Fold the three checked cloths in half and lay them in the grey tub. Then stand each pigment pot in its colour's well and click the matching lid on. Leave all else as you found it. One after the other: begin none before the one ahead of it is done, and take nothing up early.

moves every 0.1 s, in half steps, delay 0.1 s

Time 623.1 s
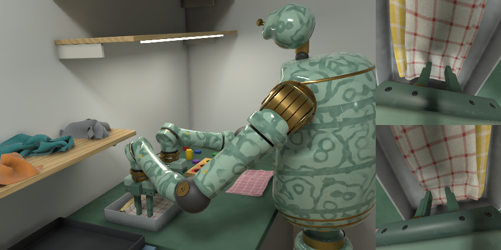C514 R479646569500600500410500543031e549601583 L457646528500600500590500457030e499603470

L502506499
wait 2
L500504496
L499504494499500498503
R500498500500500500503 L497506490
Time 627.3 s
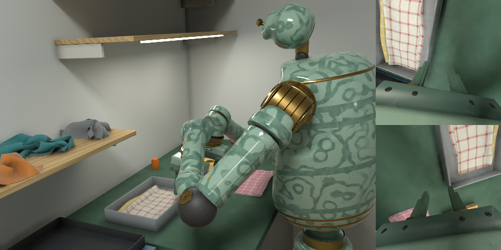C514 R509628560478597510412476542044e561607604 L490628521478597510588524458044e501602449

L504498503 B491483500
B488477500
B485471500
B482466500
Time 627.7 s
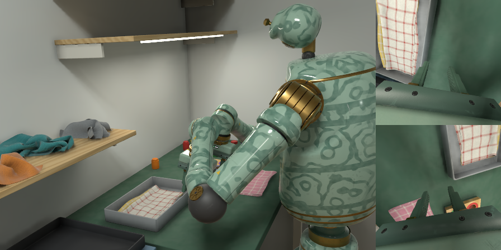C514 R515628564478597510412476542044e568607609 L496628526478597510588524458044e507602454

B480461500
B478457500
B476455500
B475453500
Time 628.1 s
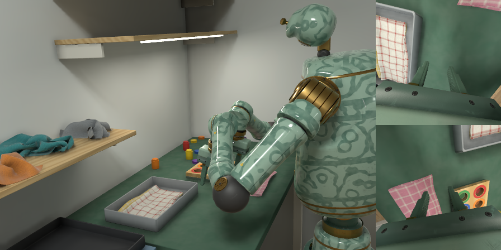C514 R532628578478597510412476542044e583607621 L514628539478597510588524458044e522602465

B475452500
B475452500
B476454499
B478457500
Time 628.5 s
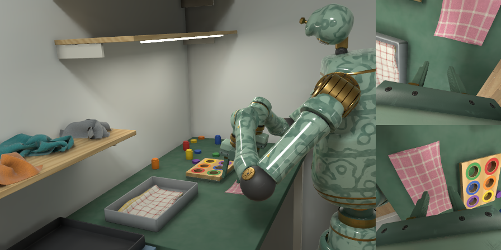C514 R549628590478597510412476542044e602607635 L531628552478597510588524458044e541602479

B480462500
B482466500
B484470500
B488477500
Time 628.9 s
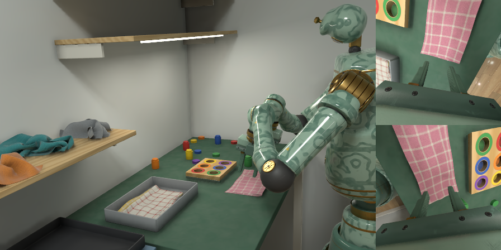C514 R566628603478597510413476542044e617607646 L548628564478597510588524458044e557602491

B492484500
B495491500
hold
hold
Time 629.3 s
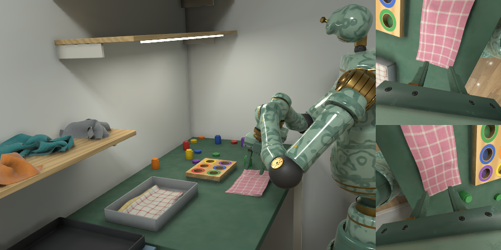C514 R572628607478597510413476542044e624607651 L553628569478597510588524458044e564602496

hold
hold
hold
R505506497498500496500 L505506497498500496500
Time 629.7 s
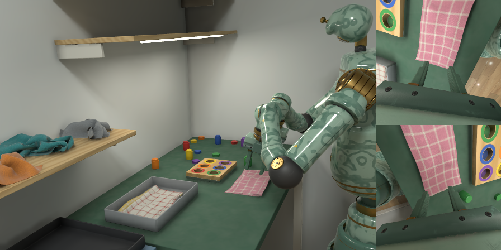C514 R572628607478597510413476542044e624607651 L553628569478597510588524458044e564602496

R511516495496500493500 L512516496496500493500
R519532493493500486500 L521530494493500486500
R527544491490500480497 L531542491490500480500
R532550488491500478500 L535548489491500478500
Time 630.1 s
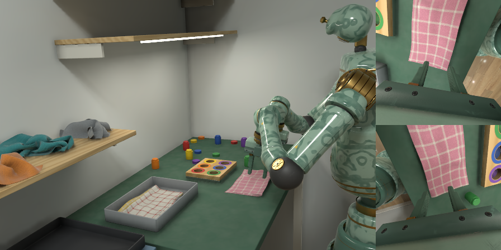C514 R575633606486599506411485543044e626610650 L556633567486599506589515458044e564602496

R532550488491500478500 L535548489491500478500e520520499
R526544489491500482500 L529542490491500482500e519518502
R519536493494500487500 L521534494493500486500e514514502
R509524496496500493500 L512524496
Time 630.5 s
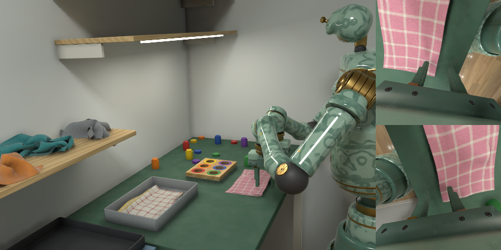C514 R580643603500600500410500543041e632615645 L562642565500600500590500457044e568606496

R504516498 L505516497
R502512499 L500512500
R500510500 L500512500
R500508500 L500508500
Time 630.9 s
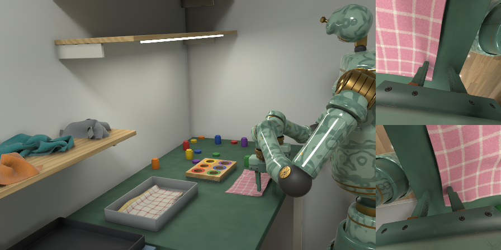C514 R581647603503600498410504543041e635618643 L564647565503600499590497457044e570608496

R500506500 L500506500
L500506500500500500497
hold
hold
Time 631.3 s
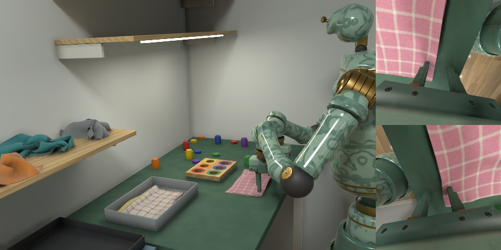C514 R581648603503600499410503543041e636618642 L564647565502600499590498457041e571609496

hold
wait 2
R495506503e497498504 L496504502
R491506504 L491504504
R486506507 L486504507
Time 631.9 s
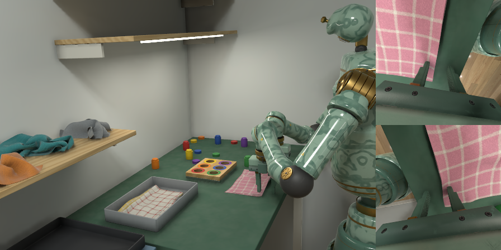C514 R581648603503600499410503543041e635618643 L563647565502600499590498457040e571609496

R480506510 L482504509499500498500
R481506512 L480504510
R481506512 L479504508
R479506511 L479504508
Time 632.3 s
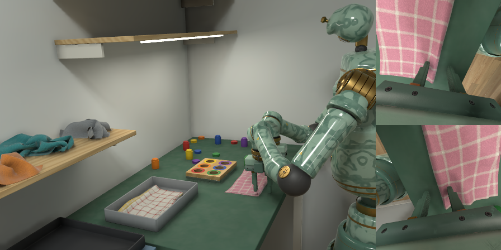C514 R578648605503600498410503543041e634617642 L560647567503600499590497457040e570608498

R479504511 L479504508
R481504512 L482504509
R480504510 L482504509e503506514
R480504510 L480504510
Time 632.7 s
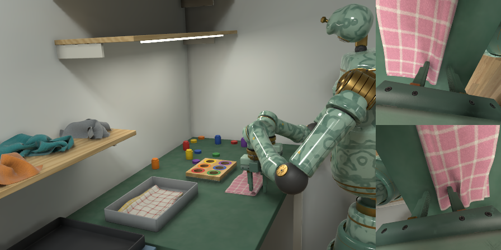C514 R574648606503600498410504543041e632616641 L557647568503600499590497457040e569608500

R482504509 L479504508
R481504512 L481504507
R481504512 L482504509
R482504509 L482504509
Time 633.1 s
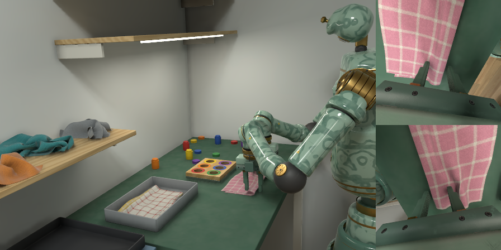C514 R570648608503600498410504543041e630615640 L553647570503600499590497457040e568608503

R486504507 L485504505
hold
hold
hold
R500504500502500504496 L500504500501500502496
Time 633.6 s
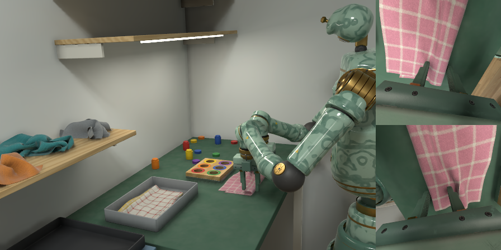C514 R568648609503600498410504543041e629614639 L551647571503600499590497457041e568608504

R502506499503500505492 L502506499502500504492
R504504500 L505506497502500504500
R506504499500500500496 L507506496501500502496
R507504496 L507506496
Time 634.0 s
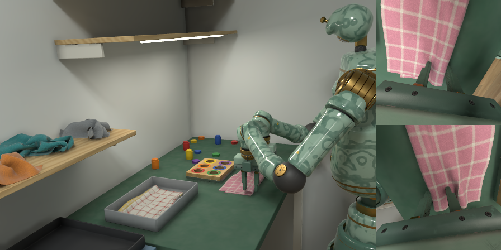C514 R568648609500600500410500543033e630615639 L551647571500600500590500457033e569609503

R507504496500500500496 L507504496499500498495
R507504496 L507504496
R507504496499500498495 L507504496499500498496
R507504496 L507504496
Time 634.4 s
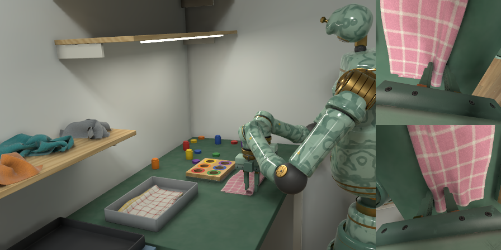C514 R569648609499600500410499543026e631616639 L551647571500600500590501457025e569609503

R507504496499500498496 L507504496499500498496
R509504496 L507504496
R509504496499500498496 L507504496499500498495
R508504498 L509504496
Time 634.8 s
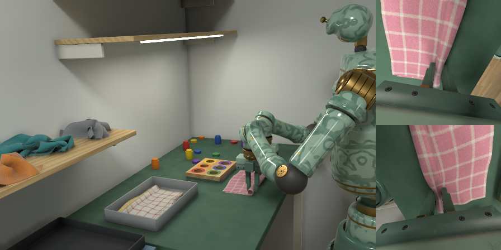C514 R570648608499600500410500543017e631616639 L552647571500600500590500457017e569609502

R508504498501500497493 L507504496500500500494
R507504496502500499493 L507504496500500500494
R505504497500500500495 L507506496
R507504496 L507504496499500498495
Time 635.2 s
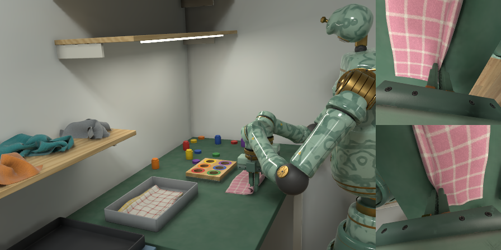C514 R571648608499600500410499543004e632616640 L553647570499600501590501457005e570609501

R508504498 L507504496
hold
hold
R504504498
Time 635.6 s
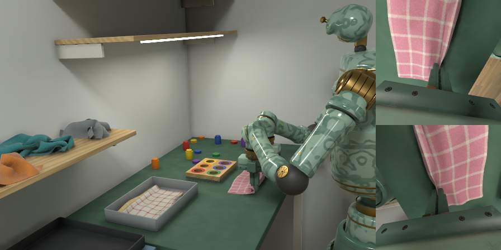C514 R571648608499600500410499543002e632617640 L554647570499600501590501457002e570609501

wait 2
R502496499 L503498496500500500500
R502488499501500502500 L501490497501500502500
R496472502503500505500 L494474501502500504500e489492501
R493460504504500507500 L490460503502500508500e483484502
R490454503504500507500 L487452502503500510500e479478497
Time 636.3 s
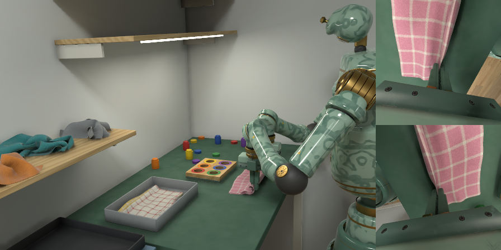C514 R571645608497600501410497543002e631616642 L554645570498600501590502457002e569608501

R489450501504500509500 L487450502505500511500
R487450500505500511500 L487452500505500511500
R487450500506500513500 L486452498505500511500
R487452497505500511500 L486450498505500511500
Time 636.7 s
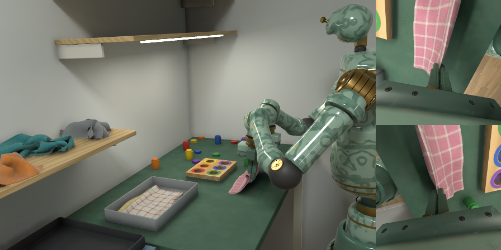C514 R568634608490599504410489543002e625610646 L551634570490599505590511457002e564603500

R488452495505500511500 L486450494505500511500
R488452490505500511500 L488452490505500511500
R491452487505500511500 L491454487504500512500e478460478
R494454483504500509500 L493454481503500510500
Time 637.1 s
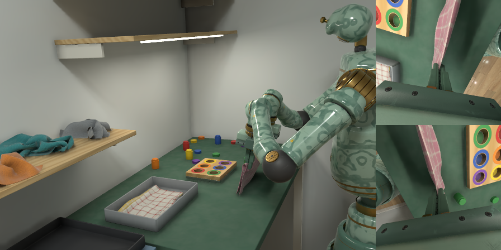C514 R566624607481598509412479542002e619603650 L548623569482598509588521458002e559596497

R496456479504500509500 L495456478504500509500
R497460477504500507500 L496460475504500507500
R499466476503500505500 L496466475503500505500
R499476480 L499476480
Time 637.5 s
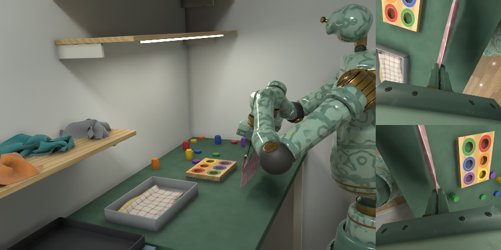C514 R564614602475596512413472541002e611593652 L546614564475596512587528459002e556588491

R500486487 L500484487
R502492495 L501492493
R502498499
hold
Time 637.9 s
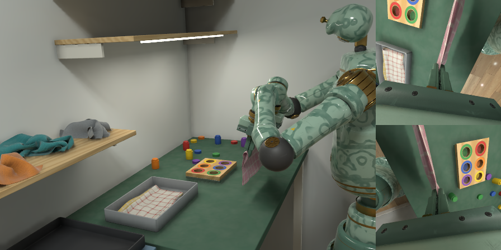C514 R564610599474596513414471541002e608588651 L546610561474596513586529459002e555585488

hold
hold
hold
hold
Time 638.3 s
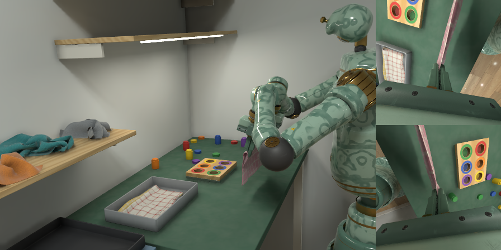C514 R564610599474596512414471541002e608589651 L546610561474596513586529459002e555585488

hold
hold
hold
hold
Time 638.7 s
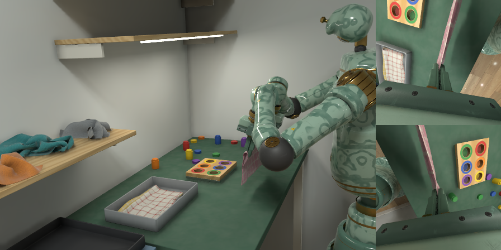C514 R564610599474596512414471541002e608589651 L546610561474596513586529459002e555585488

hold
hold
hold
hold
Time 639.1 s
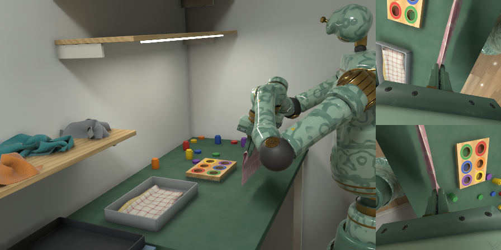C514 R564610599474596512414471541002e608589651 L546610561474596513586529459002e555585488

hold
B501502500
B504507500
B508515500
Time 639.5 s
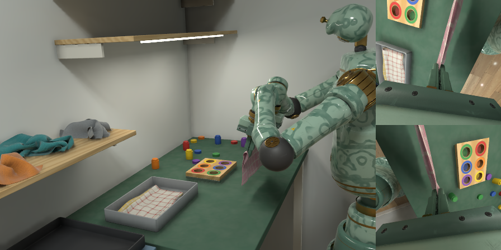C514 R564610599474596512414471541002e608589650 L546610561474596513586529459002e555585488

B512522500
B515528500
B518535500
B521540500
